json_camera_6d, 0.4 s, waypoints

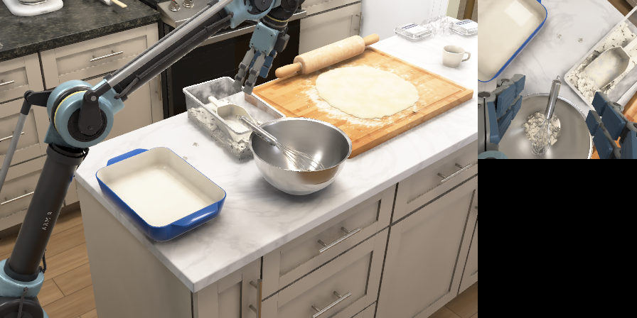R 31 -201 1632, -30 73 62, 40 -49 77, 90. Camera 1005, 1 -84 -55
{"arm": {"position": [0.031, -0.201, 1.632], "rotation": [-0.869, -0.475, 0.140, 0.395, -0.494, 0.774], "gripper": 0.090}}

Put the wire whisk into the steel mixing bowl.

{"arm": {"position": [0.032, -0.214, 1.624], "rotation": [-0.885, -0.431, 0.176, 0.395, -0.495, 0.774], "gripper": 0.090}}
